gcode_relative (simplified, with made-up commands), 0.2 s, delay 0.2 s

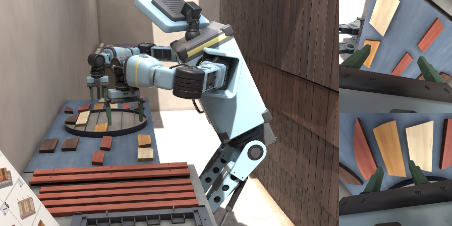R 570 -330 61, 0 0 -100, -100 1 0, 59. L 418 333 132, 0 0 -100, 97 25 0, 110. Base. Camera 379 1873 583, -8 -96 -27, -100 9 -2

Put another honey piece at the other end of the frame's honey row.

T1 G91 G1 X0.8 Y-2.9 Z-4.1
